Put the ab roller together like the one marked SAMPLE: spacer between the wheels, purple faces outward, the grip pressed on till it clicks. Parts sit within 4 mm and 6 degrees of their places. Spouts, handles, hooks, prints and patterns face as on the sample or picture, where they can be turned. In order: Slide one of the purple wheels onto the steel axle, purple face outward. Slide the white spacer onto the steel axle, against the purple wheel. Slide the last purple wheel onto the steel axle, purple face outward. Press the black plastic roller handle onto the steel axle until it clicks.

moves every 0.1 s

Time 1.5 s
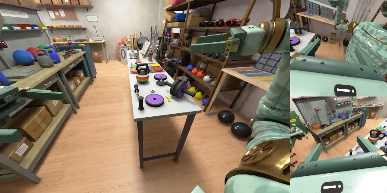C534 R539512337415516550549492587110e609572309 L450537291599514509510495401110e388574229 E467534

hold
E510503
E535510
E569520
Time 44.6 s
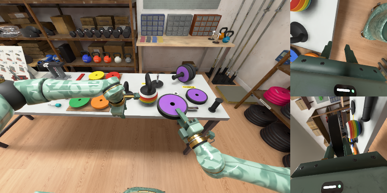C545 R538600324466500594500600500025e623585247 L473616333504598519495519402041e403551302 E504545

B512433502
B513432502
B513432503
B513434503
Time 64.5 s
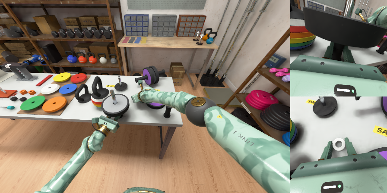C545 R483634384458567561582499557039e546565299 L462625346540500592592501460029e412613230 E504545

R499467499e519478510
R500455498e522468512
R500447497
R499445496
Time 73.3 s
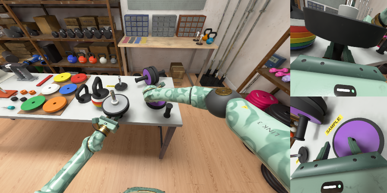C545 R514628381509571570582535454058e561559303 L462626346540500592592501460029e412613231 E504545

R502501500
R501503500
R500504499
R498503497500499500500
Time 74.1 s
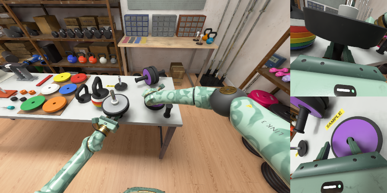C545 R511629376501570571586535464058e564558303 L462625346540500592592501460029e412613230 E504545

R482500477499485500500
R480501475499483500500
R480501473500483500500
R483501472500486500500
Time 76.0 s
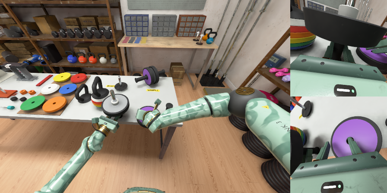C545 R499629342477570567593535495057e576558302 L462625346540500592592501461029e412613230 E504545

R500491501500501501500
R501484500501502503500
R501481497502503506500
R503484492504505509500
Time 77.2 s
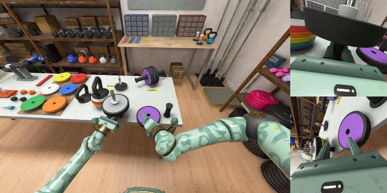C545 R505618327468542585564576486058e592576290 L462625346540500592592501460029e412613230 E504545

R509497481507508517500
R509499482507508516500
R507503484507508516500
R505511489507508516500
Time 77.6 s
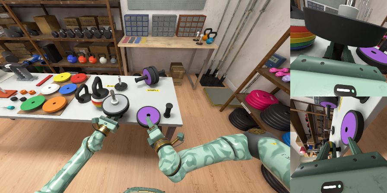C545 R508618320470527592542590488058e594587280 L462625346540500592592501460029e412613231 E504545

R504518493507508517500
R502523496507508517500e488524481
R502525497507508516500e485524482
R502525498507508515500e484523482
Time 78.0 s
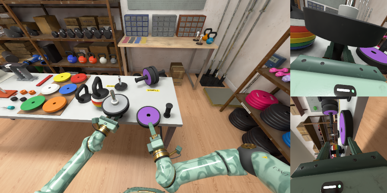C545 R509626318477510597518598494058e590598272 L462625346539500592592501461029e412613231 E504545

R503524498506507514500
R501518498504505511500
R501511498503504508500
R501505499
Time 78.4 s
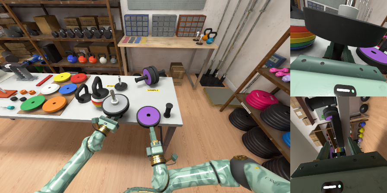C545 R510634317484500599501600500058e585604266 L462625346539500592592501461029e412613230 E504545

R500502500
hold
hold
R500500505
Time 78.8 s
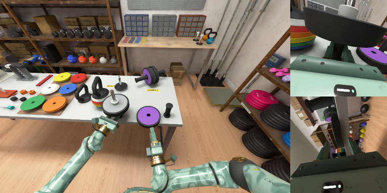C545 R510634317485500599500600500058e585605265 L462625346540500592592501460029e412613230 E504545

R499500510
R498500517
R497499522
R497499523
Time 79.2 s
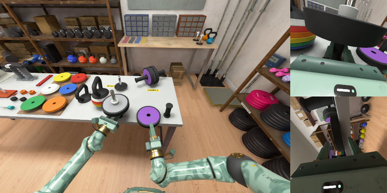C545 R509634324485500599500600500058e583604268 L462625346540500592592501460029e412613230 E504545

R498500519
R498500513e496495509
R499500509
R499500504
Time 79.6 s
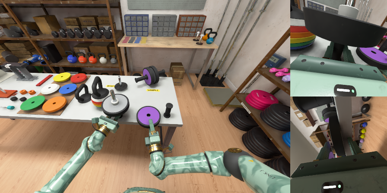C545 R509634330485500599500600500058e582602271 L462625346540500592592500460029e412613230 E504545

hold
hold
hold
R500500500500500500460
R500500500500500500460
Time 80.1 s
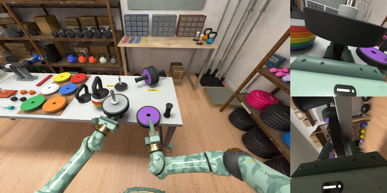C545 R508634330485500599500600500036e582602272 L462625346540500592592501460029e412613230 E504545

R500500500500500500463
hold
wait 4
R500493502
R500484504500499500500
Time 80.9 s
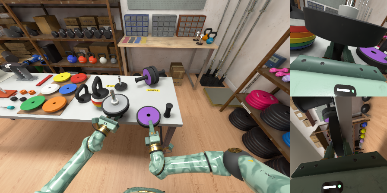C545 R508634330485500599500600500026e582602272 L462625346540500592592500460029e412613230 E504545

R499470508500497500500
R498457510501496500500e515480517
R497451511501495500500e516475519
R496449510501494500500e515474518
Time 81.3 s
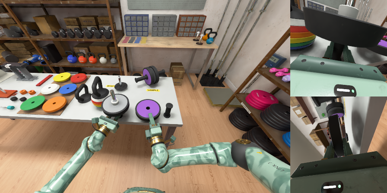C545 R508618333479501598501600499026e588594278 L462625346540500592592500460029e412613230 E504545

R496449510501494501500e514474517
R495449509501494501500e513473517
R494450507501493500500e511472516
R492454504500491500500e512471514
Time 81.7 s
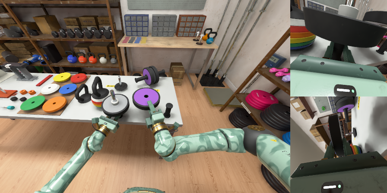C545 R506598337470501595500600500026e593583285 L462625346540500592592501460029e412613230 E504545

R489461498500488500500e512470512
R487467494501485500500e513469511
R485471490501483500500e513468509
R484473488500482500500e513468507
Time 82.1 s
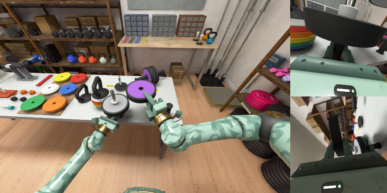C545 R501583335451501587501600500026e599570289 L462625346540500592592500460029e412613230 E504545

R480476490500483500500e506471508
R474482494500485501500e497475511
R465490500501487501500
R457496506501489500500
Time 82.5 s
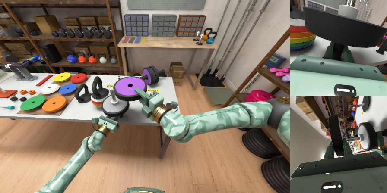C545 R490576332433500575500600500026e597560294 L462625346539500592592500461029e412613230 E504545

R453500510500491500500
R455502511500493500500e464498515
R466503508500495500500e470497511
R477502505500497500500
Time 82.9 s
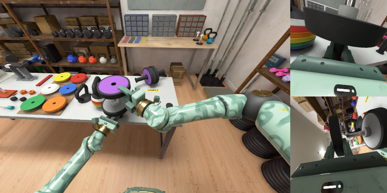C545 R472576336425501567501600500026e584558300 L462625346540500592592500460029e412613230 E504545

R489501503
hold
hold
hold
R499502500501500501500
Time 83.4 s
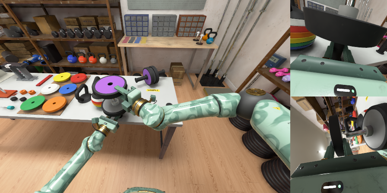C545 R469577337425501566501600500026e581558300 L462625346539500592592500461029e412613230 E504545

R499506500
R498509499
R499512499500500501500
R499516500
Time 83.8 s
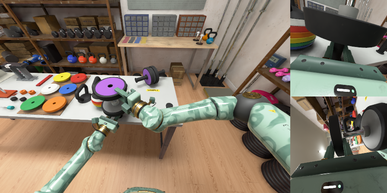C545 R469580336425499566500600500026e580562300 L462625346540500592592500460029e412613230 E504545

R500521500
R500527500e497516495
R500532500
R500530500
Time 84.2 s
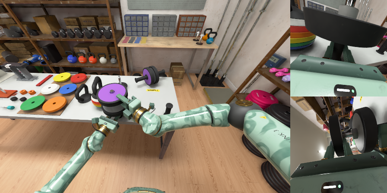C545 R469591337425499566499600501026e579569297 L462625346539500592592500461029e412613230 E504545

R500524500
R500514500
R500507500
hold
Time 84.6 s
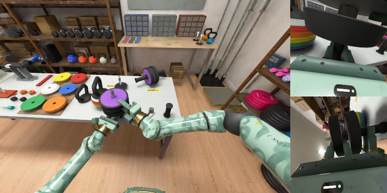C545 R469599336425499566499600500026e578574295 L462625346539499592592500461029e412613231 E504545

hold
hold
R500500500500500500510
R500500500500500500507
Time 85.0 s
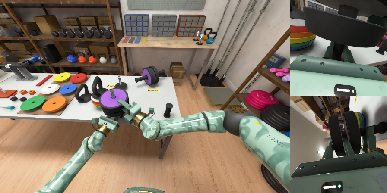C545 R469599337425499566499600500035e578574295 L462625346539499592592500461029e412613231 E504545

hold
hold
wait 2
R505500496
R510500492
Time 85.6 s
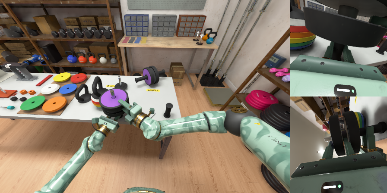C545 R470599335425500566499600500033e579574295 L462625346540499592592500460029e412613231 E504545

R518501485501500499500e518498496
R524501481501500498521e523496495
R527504481502499494500
R527508484504499489500
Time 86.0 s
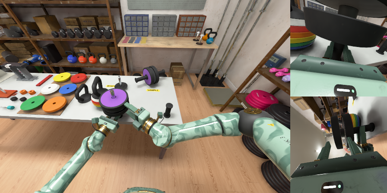C545 R480600328424503565506600502054e588573293 L462625346540499592592500460029e412613231 E504545

R527511489505499485500
R526512492506499482500
R526513493506498481500e516475502
R526513493506498481500e513474502
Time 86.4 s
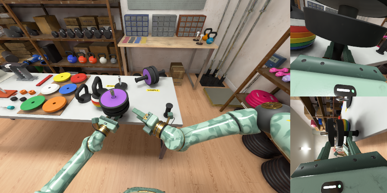C545 R491605325425516565530595511054e596565293 L462625346540499592592500461029e412613230 E504545

R526513494505499481500e512476501
R527514494505499481500e511478500
R527514493506499481500e511483498
R527513495506499481500e515490494
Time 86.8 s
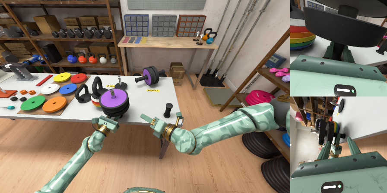C545 R503611322431530566554582520054e601556292 L462625346539499592592500461029e412613231 E504545

R527513497505499481500e517496490
R527513501505499481500e517497489
R527512505506499481500e515496490
R527512509506498481500e514497490
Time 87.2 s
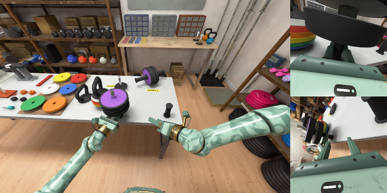C545 R514616323440543567574562527054e608555288 L462625346539499592592500461029e412613231 E504545

R527512510506498481500e514498490
R527511511506499481500e511499491
R527511511506499481500e510499492
R527511511505499481500e509500492
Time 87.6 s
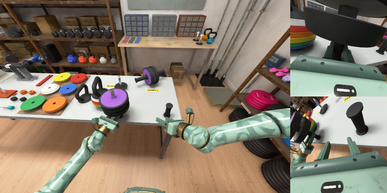C545 R525621327451552570587538533054e613554284 L462625346540499592592500460029e412613231 E504545

R528511511505499481500e507499494
R527510511506499481500e506500494
R527510511506499482500e506501494
R525509510505499483500e505503494
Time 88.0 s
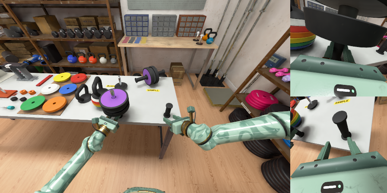C545 R537625332464557574592511537054e616554282 L462625346540499592592500460029e412613231 E504545

R519508507504500487500
R511504505502500492500
R505502502501500496500
hold
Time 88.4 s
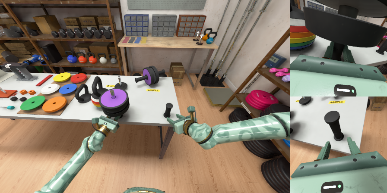C545 R541627333470558575593500537054e617554281 L462625346540499592592500460029e412613231 E504545

hold
R500500500500500500500
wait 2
R497502505
R495506510
R491510517
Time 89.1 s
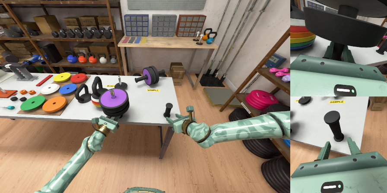C545 R540628335470558575593500537054e615555282 L462625346540499592592500460029e412613231 E504545

R489512522
R489511522
R492508519
R495505513
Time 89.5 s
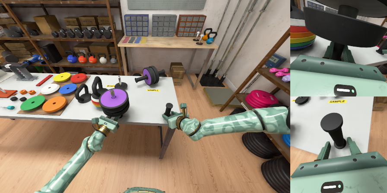C545 R536633344470558575593500537054e609558287 L462625346540499592592500460029e412613230 E504545

R496503508
R498501504
hold
hold
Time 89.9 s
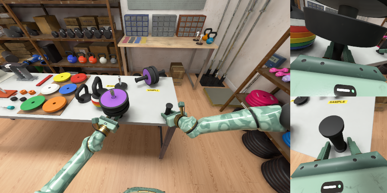C545 R535634346470558575593500537054e607558288 L462625346540499592592500460029e412613231 E504545

hold
R500500500500500500460
R500500500500500500460
R500500500500500500460
R500499500500500500490
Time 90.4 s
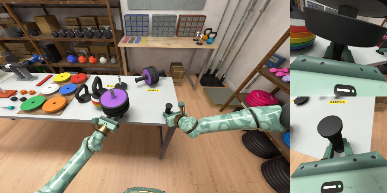C545 R535634346470558575593500537028e607558288 L462625346540499592592500460029e412613231 E504545

R500499500500500500490
R500500500500500500490
hold
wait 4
R499492500
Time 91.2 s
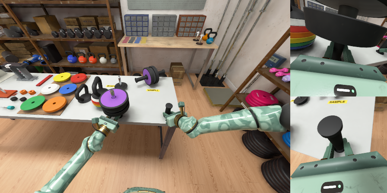C545 R535634346470558575593500537028e607558288 L462625346540499592592500460029e412613231 E504545

R496484501500499500500
R489474503
R480468506500498500500
R470464509500496500500
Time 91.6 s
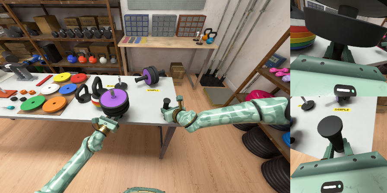C545 R529622348468558575592500539028e606552290 L462625346539499592592500461029e412613231 E504545

R464464511500495500500e477471518
R462464511500496500500
R462464511500496500500
R461463510500495500500
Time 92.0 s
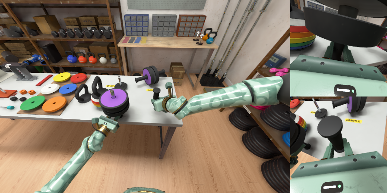C545 R514607352463558572589500545028e596540297 L462625346540499592592500460029e412613230 E504545

R461464507500495500500
R461464502500495500500
R461464498500496500500
R461463495500496500500
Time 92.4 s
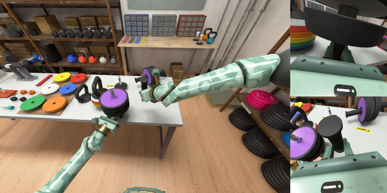C545 R497593353459558570586500551028e584528300 L462625346539499592592500461029e412613230 E504545

R461464494500495500500
R462465494500495500500
R465468495500496500500
R473476496500497500500
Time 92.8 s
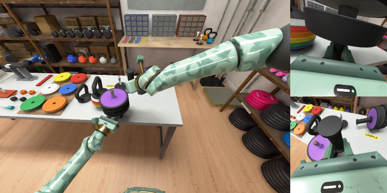C545 R482579351455559567583499556028e573517300 L462625346540499592592500461029e412613230 E504545

R483484497
R492491499
R498497500500499500500
R500499500
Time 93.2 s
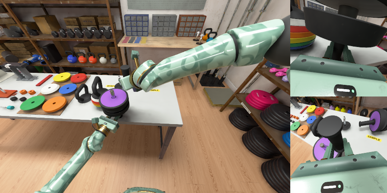C545 R479576350454559566582500557028e569514300 L462625346540499592592500460029e412613230 E504545

hold
hold
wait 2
R495501499
R488501497
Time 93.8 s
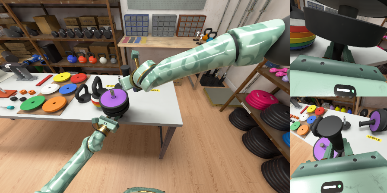C545 R479576350454559566582500557028e569514300 L462625346539499592592500461029e412613230 E504545

R478502494
R471504492
R467505491
R467505492
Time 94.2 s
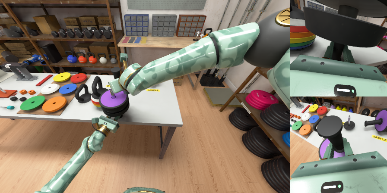C545 R468577348454559566582500557028e559515301 L462625346540499592592500460029e412613230 E504545

R473506493
R482508495
R491515497
R497521499
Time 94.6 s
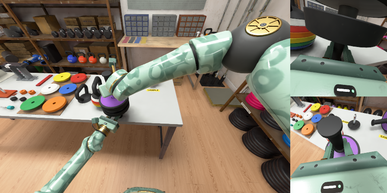C545 R459581345454559566582500557028e550519301 L462625346540499592592500460029e412613230 E504545

R500525500
R501525500
R501521500
R501516500
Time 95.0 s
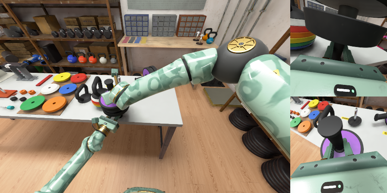C545 R459591345453558567582500557028e550526302 L462625346540500592592500460029e412613230 E504545

R501512500
R500514500
hold
hold
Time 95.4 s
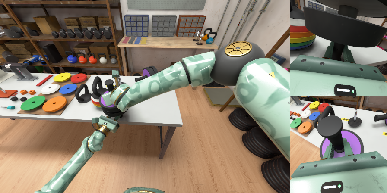C544 R459591346453556568582499557028e550528303 L462625347539499592592500461029e412613231 E504545

R500515500
R500516501
R500517501
R500519501
R500520501
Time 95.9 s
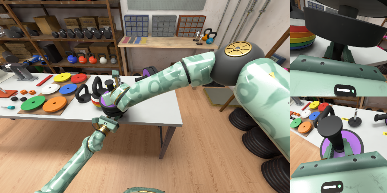C544 R459591346453557568582500557028e550528304 L462625347539499592592500461029e412613232 E504545

hold
R500521501
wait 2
R500511501
R500502501
R500500501
